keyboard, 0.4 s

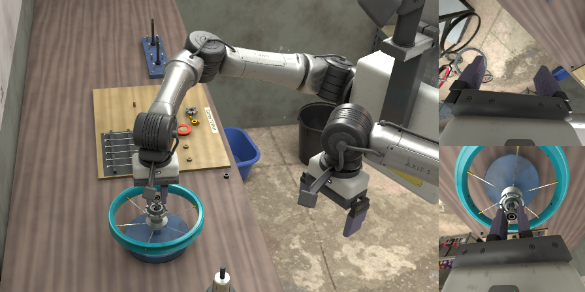R -102 840 942, 0 100 0, -99 0 -16, 21. L 230 690 748, 0 100 0, -64 0 77, 94. Base. Camera 1830, 3 60 80, 100 -5 0

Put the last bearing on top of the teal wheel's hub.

R> a2 f7 s1 l4 x20
